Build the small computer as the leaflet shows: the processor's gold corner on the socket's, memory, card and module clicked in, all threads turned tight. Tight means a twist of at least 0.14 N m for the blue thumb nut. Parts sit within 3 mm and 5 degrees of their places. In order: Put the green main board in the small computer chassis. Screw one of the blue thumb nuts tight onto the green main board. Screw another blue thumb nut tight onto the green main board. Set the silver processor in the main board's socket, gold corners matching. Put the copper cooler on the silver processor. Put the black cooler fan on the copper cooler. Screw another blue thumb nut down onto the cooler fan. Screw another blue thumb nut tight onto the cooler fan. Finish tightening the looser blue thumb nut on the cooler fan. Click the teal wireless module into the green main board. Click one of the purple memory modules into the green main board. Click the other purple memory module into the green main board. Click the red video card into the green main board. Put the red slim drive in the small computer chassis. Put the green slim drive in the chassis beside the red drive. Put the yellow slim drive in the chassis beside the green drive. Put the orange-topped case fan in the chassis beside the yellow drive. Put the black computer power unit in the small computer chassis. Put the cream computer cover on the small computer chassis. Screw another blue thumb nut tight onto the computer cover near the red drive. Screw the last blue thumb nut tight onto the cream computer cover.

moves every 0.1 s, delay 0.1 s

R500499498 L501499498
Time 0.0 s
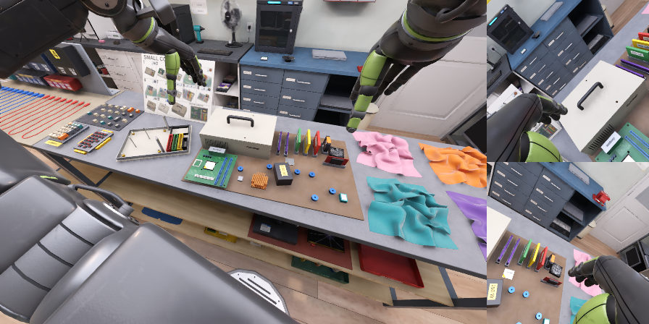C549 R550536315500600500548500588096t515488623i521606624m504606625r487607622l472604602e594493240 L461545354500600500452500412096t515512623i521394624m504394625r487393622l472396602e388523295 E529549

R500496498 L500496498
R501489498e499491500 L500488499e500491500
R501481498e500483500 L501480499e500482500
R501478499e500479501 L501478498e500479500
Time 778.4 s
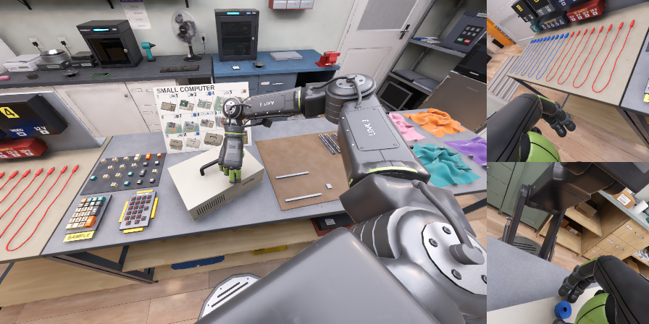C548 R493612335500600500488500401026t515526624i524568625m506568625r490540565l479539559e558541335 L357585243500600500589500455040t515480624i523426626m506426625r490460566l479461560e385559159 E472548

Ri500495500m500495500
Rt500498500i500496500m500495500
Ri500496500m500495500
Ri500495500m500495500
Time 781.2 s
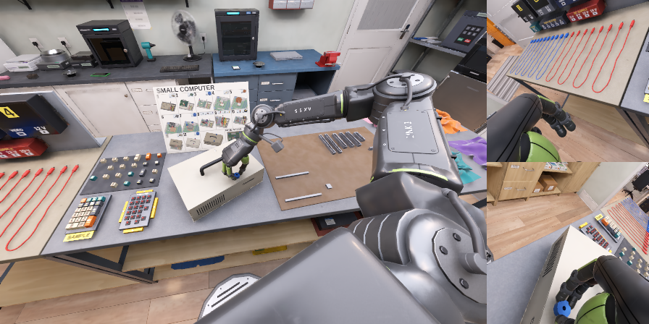C548 R493612335500600499411500454011t514531623i524558625m507557625r490543556l478542551e579538328 L357585243500600500589500455040t515480624i523426626m506426625r490460566l479461560e385559159 E472548

Rt499500500i500501500m499501500r500499500
R502499499500499500500t499498500i500503500m499503500
R501499499500497500500t500496500i500505500m499505500
R501499499500490500500t501494500i500509500m499510500r500499502l500498504
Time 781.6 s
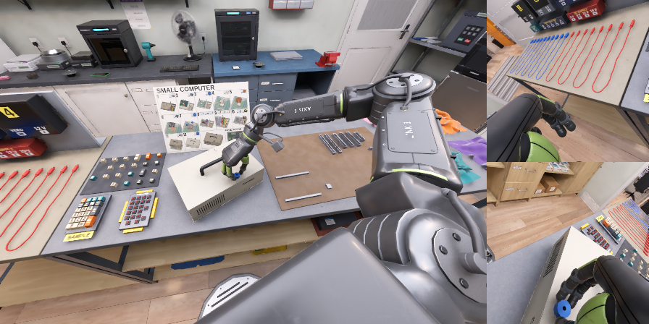C548 R493612335500600499412500452017t513528624i525561625m506560625r490542556l478542551e579539328 L357585243500600500589500455040t515480624i523426626m506426625r490460566l479461560e385559159 E472548

R501499499501480500500t502495500i499508500m500510500r500499506l500499503
R501499499500472500500t502500500i499504500m501505500r500499505l501498506
R501500499500466500500l501499504
R501500499500463500500r500500502l500500503
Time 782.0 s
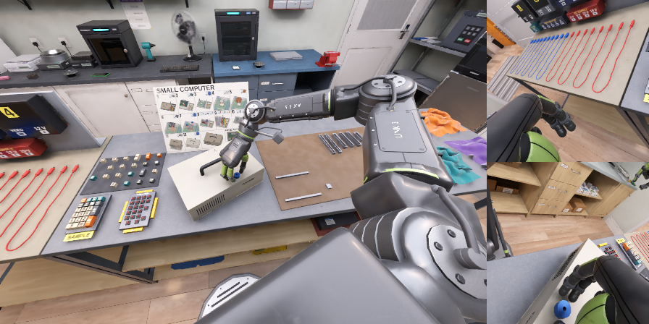C548 R493612335500600500438500421028t515525624i524568625m506569625r490541561l479539557e571541332 L357585244500600500589500455040t515480624i523426626m506426625r490460566l479461560e385559159 E472548

R502499499500463499500m500499500r500500502l500500502e466500510
R502499499500467500500r500500502
R501499499500473500500t500500501r500500502
R501499499500485500500r500500502l500500501
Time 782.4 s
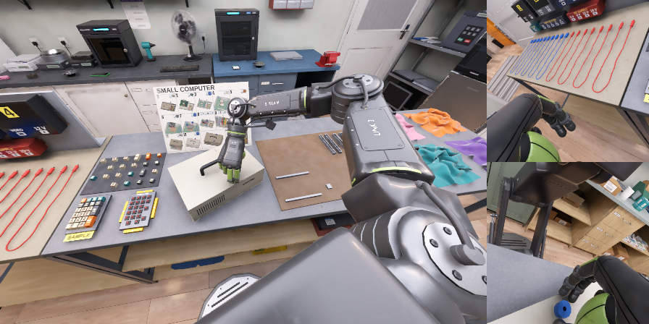C548 R493612335500600499484499401027t515526624i524568625m506568625r490541564l478539559e559541335 L357585243500600500589500455040t515480624i523426626m506426625r490460566l479461560e385559159 E472548

R502499499500495500500r500500502
hold
hold
Rt500506500i500497500m500495500
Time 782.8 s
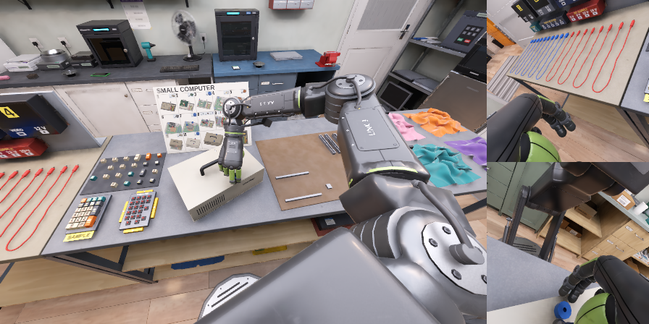C548 R493612335500600499489499401027t515526625i524568625m506568625r490541566l478539559e558542335 L357585243500600500589500455040t515480624i523426626m506426625r490460566l479461560e385559159 E472548

hold
Rt500506500i500496501m500495500
Rt500500499i500496500m500495500
R501499499i500495500m500495500
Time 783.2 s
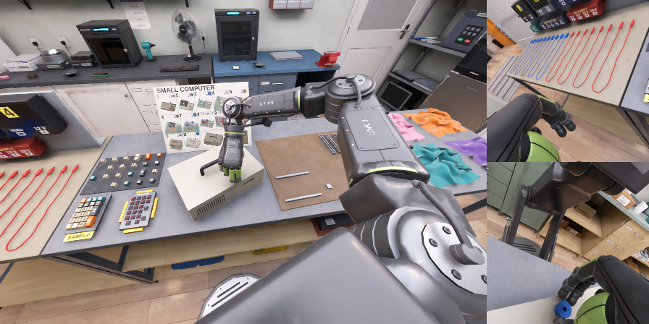C548 R493612335500600499488499401018t515529625i524563626m506562625r490541566l478539559e558541335 L357585243500600500589500455040t515480624i523426626m506426625r490460566l479461560e385559158 E472548

Ri500494500m500495500
Rm500500499
Ri500495500m500501499
Ri500494500
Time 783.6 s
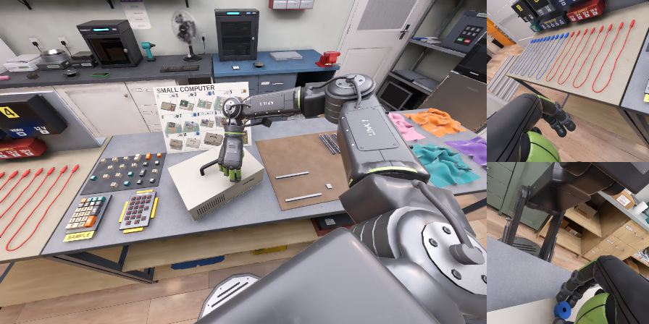C548 R493612335500600499488499401017t515527624i524558626m506560625r490541566l478539559e558541336 L357585243500600500589500455040t515480624i523426626m506426625r490460566l479461560e385559159 E472548

Rt501506499i499497499m500497499
Rt501514497i498494497m500493498r500500498l501500498
Rt502519495i498492496m499491497r500500497
R501499500500503500500t502519494i498490496l501501497
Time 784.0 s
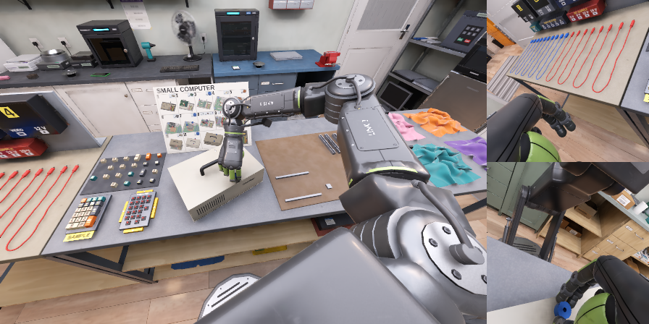C548 R493612335500600499488499401013t515530624i524557625m506559625r490541564l479539558e557542335 L357585243500600500589500455040t515480624i523426626m506426625r490460566l479461560e385559159 E472548

R501499500501517500500t502521493i498489496m499490496r500500497
R501499500501532500500r500500497l501500498
R502499500500540500500t502519494l500500498
R501499500500540501500t504519494r500500497l500500498
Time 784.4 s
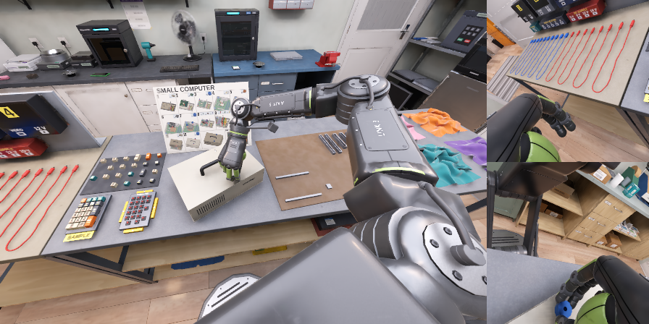C548 R493612335501600500449500414011t511531624i524556625m506559625r490540561l479540555e568541333 L357585243500600500589500455040t515480624i523426626m506426625r490460566l479461560e385559159 E472548

R500499500500526501500t508522492i497489495m500488494l500500498e522496492
Rt510525491i497489495m500486493r500501497l500501498
R500499501500502500500t512527489i496488494m499484492l500501498
Rl500501498
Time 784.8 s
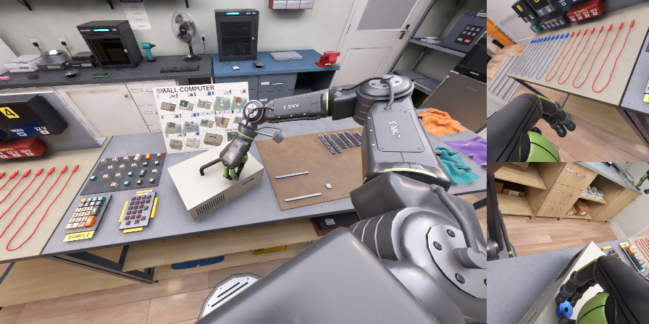C548 R493612335501600499431500428010t509532623i524555625m506559625r491541558l479541553e573540331 L357585244500600500589500455040t515480624i523426626m506426625r490460566l479461560e385559159 E472548

Rt513527489i497487494r499501499
R500498501500501501500r499501499l500501499
R500499501500508500500
R500499500501516500500
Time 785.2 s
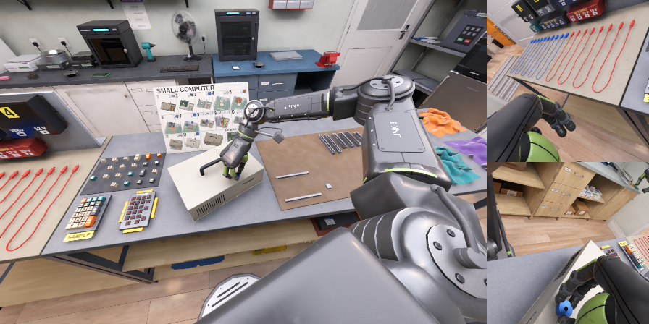C548 R493612335500600499427499431009t511532623i526555625m504559625r490542556l478542551e574540331 L357585244500600500589500455040t515480624i523426626m506426625r490460566l479461560e385559159 E472548

R500498500501521500500
R500498500500522500500t512526489i495485493r500501499
R500499500500514500500
hold
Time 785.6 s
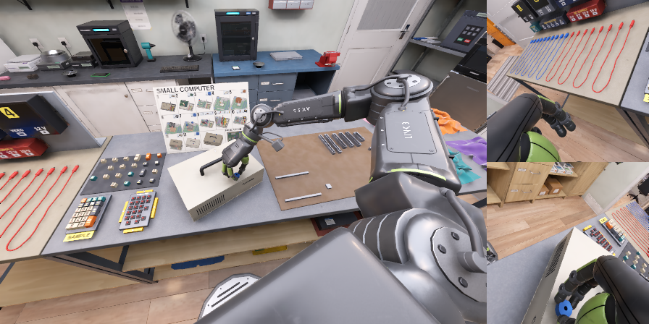C548 R493612335501600499412500453009t511532623i526555625m504558625r490543556l478542551e579539328 L357585244500600500589500455040t515480624i523426626m506426625r490460566l479461560e384559159 E472548

hold
Rt510520493i495488495m501488494
Rt504507498i498496498m500496498
R500499500500499500500t500499500i500501500m500501500
R500499500501497500500t500497500i501503500m499503500
R501499500501489501500t501496500i501505500m499505500
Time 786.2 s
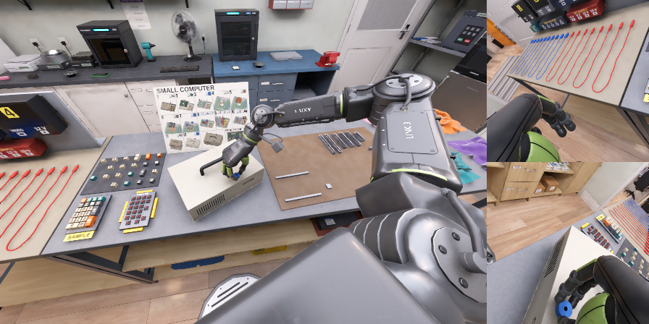C548 R493612335501600499412500453012t510530623i526556625m505560625r490543556l478542551e579539329 L357585244500600500589500455040t515480624i523426626m506426625r490460566l479461560e385559159 E472548

R501499500500480500500t503493500i500512500m500508500r500498504l501498503
R501499499500471499500t504496501i499512500m501506500r500499504l500499502
R501499499500465500500t503499501i498508500m502503500r500498507l501498505
R501500498500463500500t502501501i498501501l500499503e468501511
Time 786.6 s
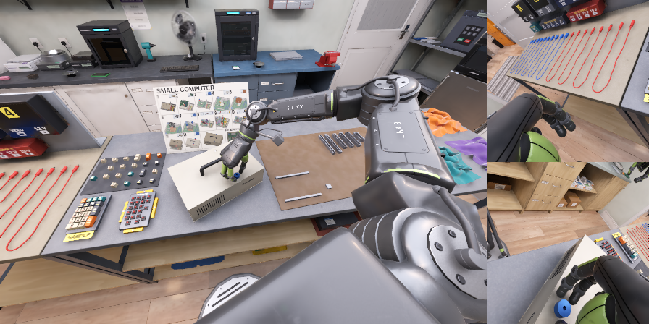C548 R493612335500600500434500425028t513524624i526568625m505567625r490541559l478541553e571541332 L357585243500600500589500455040t515480624i523426626m506426625r490460566l479461560e385559159 E472548

R502500498500464500500r500500504
R502498499500467500500i499498500r500500502l500500502
R502499499500474499500i499499500r500500502
R501500499500485499500r500500502
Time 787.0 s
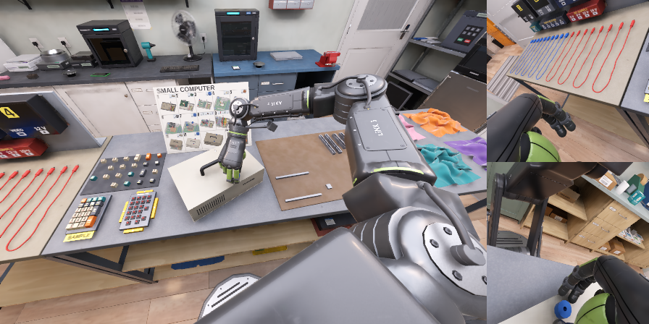C548 R493612335500600500480500402027t514525625i524568625m506567625r490541564l478540557e559541335 L357585243500600500589500455040t515480624i523426626m506426625r490460566l479461560e385559159 E472548

R501500500500495500500l500500502
R502499500r500500501
hold
hold
